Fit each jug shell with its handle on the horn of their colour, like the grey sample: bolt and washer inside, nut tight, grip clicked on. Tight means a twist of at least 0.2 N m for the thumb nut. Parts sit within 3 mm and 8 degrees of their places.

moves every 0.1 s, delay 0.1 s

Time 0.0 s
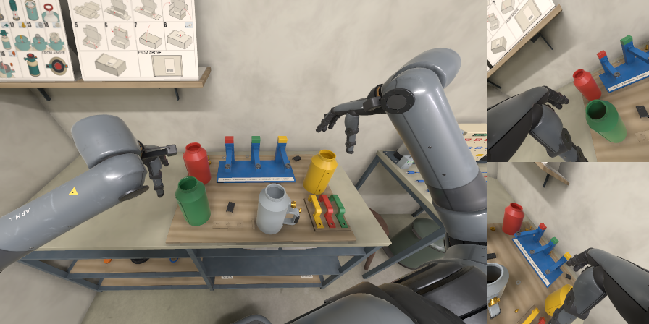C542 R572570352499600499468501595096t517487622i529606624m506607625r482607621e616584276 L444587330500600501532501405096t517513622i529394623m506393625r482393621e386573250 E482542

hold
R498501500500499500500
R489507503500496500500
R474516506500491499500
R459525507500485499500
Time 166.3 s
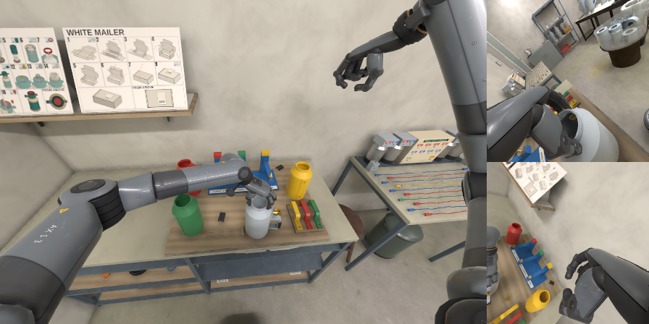C541 R577539368500600499450501586007t517530607i525563609m506544575r487540566e612554289 L519640346500600501400500507059t515491624i527418625m506412625r484419621e425573297 E495541

L479468501500497500500
L470465501500496500500e471480493
L463464502500496500500e468478490
L460464502500496500500e468479487
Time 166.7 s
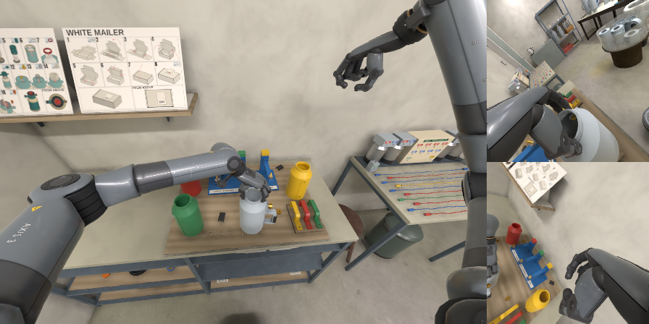C541 R577539368500600499450501586007t517530607i525563609m506544575r487540566e611554289 L509627347499600501400499502059t515491624i527418625m506412625r484419621e414564294 E495541

L459464502499496500500
L460463502499495500500
L460464501500495500500
L460464501500496500500
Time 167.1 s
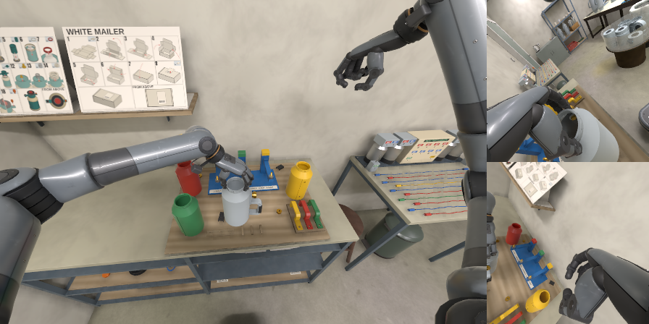C541 R577539368500600499449501586007t517530607i525563609m506544575r487540566e612554289 L492611348499600501400499495059t515491624i527418625m506412625r484419621e402557287 E495541

L460464502500496500500
L459464502500496500500t509444479r500509499e481480482
L459464502499495500500
L460465502499495499500
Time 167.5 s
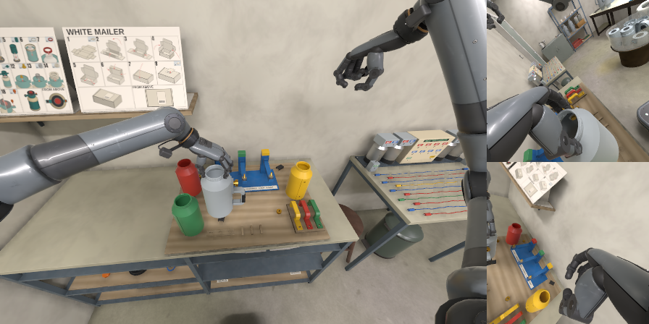C541 R577539368500600499449501586007t517530607i525563609m506544575r487540566e612554289 L474597348499600501401499489059t517491624i527418625m506413625r484420621e393549278 E495541

L458469502500495499500
L456474502500495500500
L453481503500495500500
L450488503500495500500e489492481
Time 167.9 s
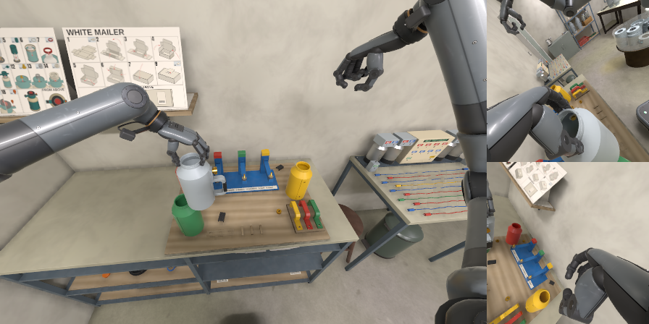C541 R577539368500600499449501586007t517530607i525563609m506544575r487540566e612554289 L456584349500600501402500482059t518491624i527418625m506413625r485421621e387545269 E495541

L448494502500494500500e489492479
L447498502500494500500e491494482
L448501502500494500500e492497483
L449504502500494500500e494499488
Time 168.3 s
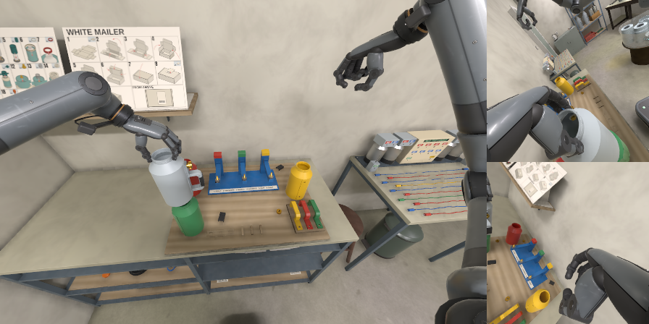C541 R577539368500600499450501586007t517530607i525563609m506544575r487540566e612554289 L433583350500600501404500473059t518491624i527418625m506413625r485421621e383543261 E495541

L450510502500494500500e495500489
L452517502500495501500t505444479r500508498
L458525502500496501500
L464533501500496500500
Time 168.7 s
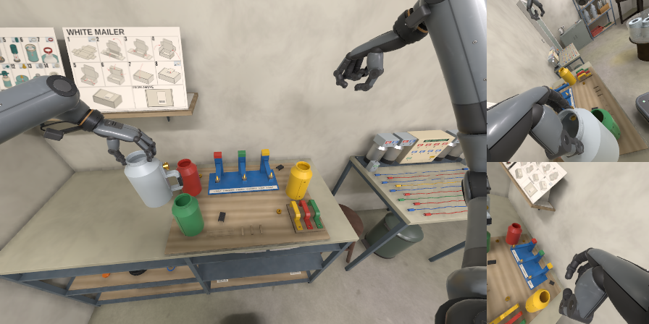C541 R577539368500600499450501586007t517530607i525563609m506544575r487540566e612554289 L412589351500600501406500466059t518491624i527418625m506413625r485421621e381544258 E495541

L469539501500496500500
L474543501500497500500
L476545500500497500500
L477546500501497500500
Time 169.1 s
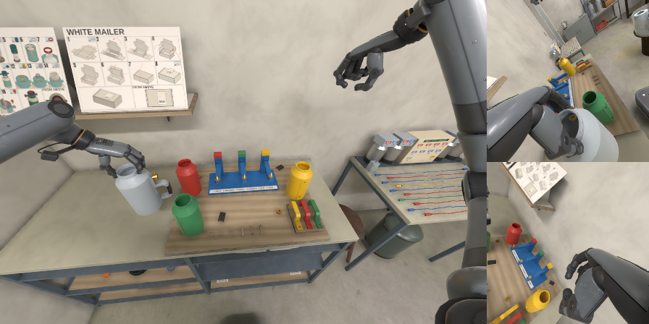C541 R577539368500600499450501586007t517530607i525563609m506544575r487540566e612554289 L399607352500600500408500461059t518491624i527418625m506413625r485421621e381551258 E495541

L477546501501497500500t504443479m500521496e502516505
L478545501e505516510
L481542500500498500500
L485538500
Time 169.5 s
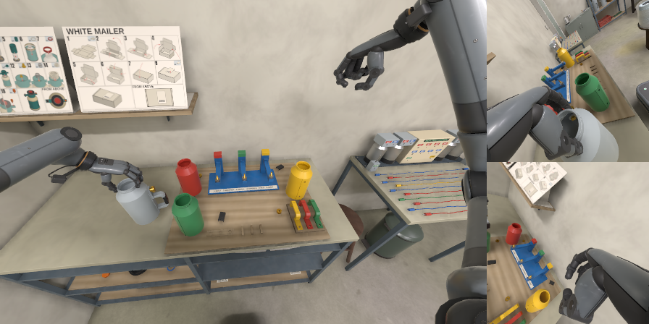C541 R577539368500600499449501586007t517530607i525563609m506544575r487540566e612554289 L389627352500600500409500458059t516491624i527418625m506413625r484420621e383559262 E495541

L490531500501499501500
L495523500501499501500
L498515499
L500507499
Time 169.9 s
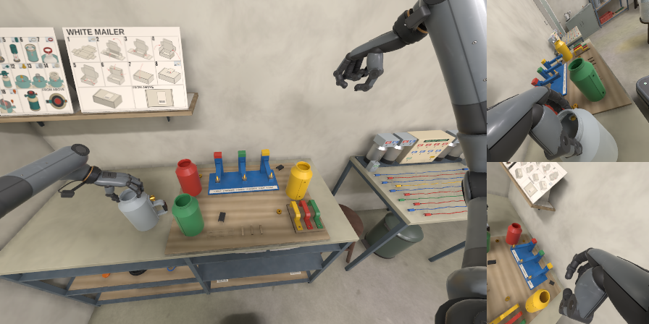C541 R577539368501600499450501586007t517530607i525563609m506544575r487540566e612554289 L385641352499600500410499456059t516491624i527418625m506413625r484420621e385565264 E495541

hold
L500499499
hold
hold
